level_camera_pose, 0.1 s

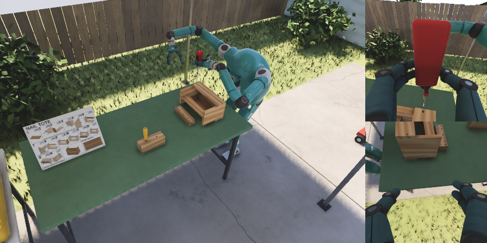R -8 1110 1961, 23 80 -56, -87 -9 -49, 106, tips 0 -62 146, 12 61 147, -12 61 146. L 179 977 1762, -63 21 74, 76 -1 65, 35, tips 0 28 145, 12 -24 145, -12 -24 145. Base. Camera 1359, 3 68 73, 100 -5 0
R498777740523580444413491451106t500500500i500500500m500500500 L545744691437521574576499565035t500500500i500500500m500500500 B500500500

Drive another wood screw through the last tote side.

R498777740523580444413491451107t500499500m500499501 L545744690437521575576499565020t500460481i500533485m500533485
